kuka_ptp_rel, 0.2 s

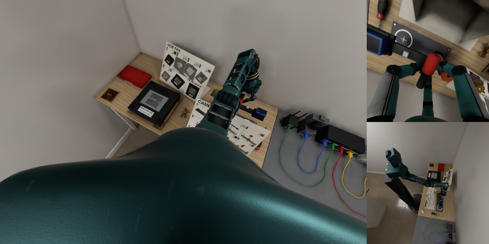R joints 20 56 44 -44 -106 -96, 560 -257 1080, -10 -1 -100, 44 90 -5, 23, tips 0 -20 152, 17 10 152, -17 10 152. Torso joints 819. Base. Camera 89 10 1691, 40 7 -91, 17 -99 0

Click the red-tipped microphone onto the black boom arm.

PTP_REL {A1 -0.01, A2 0.04, A3 -0.22, A4 0.03, A5 0.12, A6 0.13}
GRIP(8.3)
